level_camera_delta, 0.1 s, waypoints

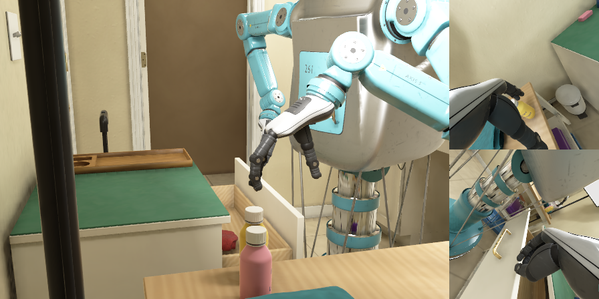R 120 380 1447, -31 95 -11, 3 -11 -99, 5, tips 15 37 123, 21 56 125, 4 58 125. L 102 222 745, 0 100 0, 92 0 40, 96, tips 15 12 123, 21 -106 124, 4 -106 125. Base. Camera 1185, 0 23 97, 100 1 0

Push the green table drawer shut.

R517554518495511515505t500497501i500503501m500501501 L499500500500500500500 B500501500
